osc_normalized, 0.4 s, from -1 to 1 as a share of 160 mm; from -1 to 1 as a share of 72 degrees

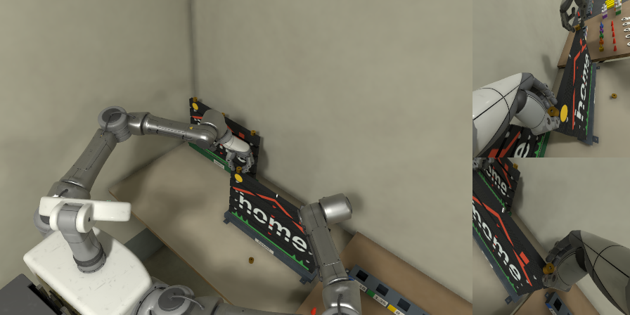R 640 -400 329, -1 -1 -100, 97 24 -1, 27, tips 15 29 134, 25 72 136, 7 72 135, -10 43 71. L 688 -24 331, -1 1 -100, -55 83 2, 25, tips 15 -30 134, 26 -71 135, 7 -71 135, -11 -46 65. Base. Camera -131 -519 1270, 62 39 -68, 56 -83 4

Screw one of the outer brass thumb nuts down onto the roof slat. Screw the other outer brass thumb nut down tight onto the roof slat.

[0.012, 0.005, -0.005, 0.005, -0.001, 0.206, 0.47, 0.000, 0.000, 0.000, 0.000, 0.000, 0.000, 0.000, 0.000, 0.000, 0.000, 0.000, 0.000, 0.001, 0.001, -0.008, -0.003, 0.002, 0.642, 0.48, 0.000, 0.009, 0.008, 0.000, 0.000, 0.000, 0.000, 0.000, 0.000, 0.000, 0.014, 0.025, 0.000, 0.000, 0.000]
